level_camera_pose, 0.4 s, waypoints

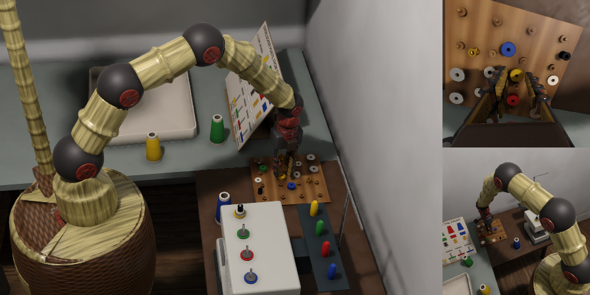R 203 1469 1454, -1 100 0, -94 -1 -35, 31. Base. Camera 1521, 0 69 73, 100 0 0
R551867614499600500406499465031 B500500500

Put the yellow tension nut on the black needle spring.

R551871614499600500406499465031
